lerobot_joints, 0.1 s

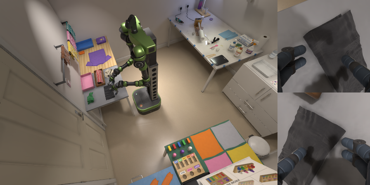R joints -21 -15 106 2 -28 163, 497 -84 52, 44 0 -90, -77 -52 -37, 60, tips 0 -39 145, 12 38 147, -12 38 147. L joints -22 -14 106 -1 -28 166, 499 78 53, 44 0 -90, 77 -51 37, 60, tips 0 39 145, 12 -38 147, -12 -38 147. Torso joints 687. Base. Camera 319 1182 1595, -9 -53 -85, -93 34 -11
{"right_j1.pos": -20.8, "right_j2.pos": -15.1, "right_j3.pos": 106.3, "right_j4.pos": 2.1, "right_j5.pos": -27.8, "right_j6.pos": 162.7, "right_grip.pos": 48, "right_thumb_x.pos": 0.0, "right_thumb_y.pos": -39.0, "right_thumb_z.pos": 145.4, "right_index_x.pos": 11.5, "right_index_y.pos": 38.0, "right_index_z.pos": 146.8, "right_middle_x.pos": -11.5, "right_middle_y.pos": 38.1, "right_middle_z.pos": 146.6, "left_j1.pos": -22.0, "left_j2.pos": -14.4, "left_j3.pos": 106.1, "left_j4.pos": -0.8, "left_j5.pos": -28.3, "left_j6.pos": 166.2, "left_grip.pos": 48, "left_thumb_x.pos": 0.0, "left_thumb_y.pos": 39.3, "left_thumb_z.pos": 145.4, "left_index_x.pos": 11.5, "left_index_y.pos": -38.1, "left_index_z.pos": 146.6, "left_middle_x.pos": -11.5, "left_middle_y.pos": -37.9, "left_middle_z.pos": 146.7, "t1.pos": 686.6, "forward.pos": 0.0, "left.pos": 0.0, "turn_left.pos": 0.0}

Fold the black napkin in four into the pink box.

{"right_j1.pos": -18.8, "right_j2.pos": -13.8, "right_j3.pos": 112.2, "right_j4.pos": 8.3, "right_j5.pos": -39.7, "right_j6.pos": 156.3, "right_grip.pos": 48, "right_thumb_x.pos": 0.0, "right_thumb_y.pos": -39.5, "right_thumb_z.pos": 145.1, "right_index_x.pos": 11.5, "right_index_y.pos": 38.6, "right_index_z.pos": 146.9, "right_middle_x.pos": -11.5, "right_middle_y.pos": 39.0, "right_middle_z.pos": 146.4, "left_j1.pos": -19.9, "left_j2.pos": -13.3, "left_j3.pos": 111.9, "left_j4.pos": 6.8, "left_j5.pos": -39.7, "left_j6.pos": 158.1, "left_grip.pos": 48, "left_thumb_x.pos": 0.0, "left_thumb_y.pos": 39.9, "left_thumb_z.pos": 145.6, "left_index_x.pos": 11.5, "left_index_y.pos": -38.0, "left_index_z.pos": 146.2, "left_middle_x.pos": -11.5, "left_middle_y.pos": -38.1, "left_middle_z.pos": 145.9, "t1.pos": 686.6, "forward.pos": -0.1, "left.pos": 0.0, "turn_left.pos": 0.0}
